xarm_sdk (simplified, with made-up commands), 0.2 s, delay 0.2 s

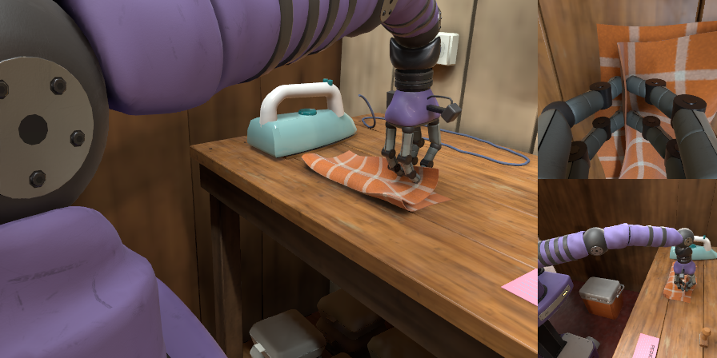R 707 314 839, 10 0 -99, -99 0 -10, 0, tips 19 -9 147, 18 6 148, -18 4 147, -18 -7 148. Camera 59 -230 1137, 51 78 -36, 84 -54 0
arm.set_servo_cartesian([706.8, 313.5, 838.7, -174.1, 0.0, -89.8])
arm.set_gripper_position(0)
arm.move_thumb(18.6, -8.7, 147.1)
arm.move_index(18.4, 6.4, 147.8)
arm.move_middle(-18.4, 4.3, 147.0)
arm.move_ring(-18.4, -7.2, 147.7)

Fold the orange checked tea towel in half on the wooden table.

arm.set_servo_cartesian([718.2, 310.1, 866.3, -171.8, -0.1, -89.8])
arm.set_gripper_position(250)
arm.move_thumb(18.6, -25.4, 146.4)
arm.move_index(18.4, 25.4, 145.9)
arm.move_middle(-18.4, 25.8, 146.0)
arm.move_ring(-18.4, -25.6, 146.0)
